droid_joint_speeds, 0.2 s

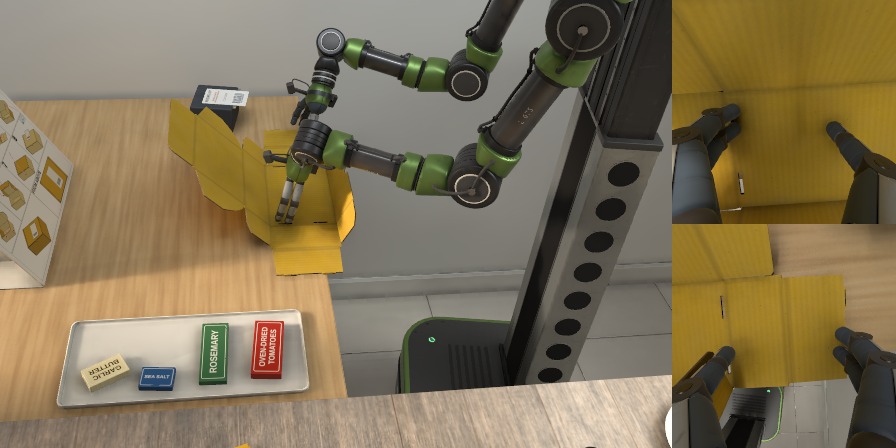R joints 12 8 91 45 -96 66, 570 -227 44, 35 7 -93, 18 -98 -1, 110, tips 0 -64 145, 12 63 147, -12 63 147. L joints -16 12 82 36 -72 97, 584 27 19, 26 1 -97, 1 -100 -1, 95, tips 0 57 145, 12 -55 147, -12 -55 147. Torso joints 721. Base. Camera 463 1388 1096, 0 -77 -64, -100 -4 5

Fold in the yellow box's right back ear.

[0.02, 0.19, -0.25, -0.15, 0.40, 0.85, 0.13, 0.000, 0.000, 0.000, 0.000, 0.000, 0.000, 0.000, 0.000, 0.000, 0.00, 0.00, 0.00, 0.00, 0.00, 0.00, 0.23, 0.000, 0.000, 0.000, 0.000, 0.000, 0.000, 0.000, 0.000, 0.000, 0.000, 0.000, 0.000, 0.00]
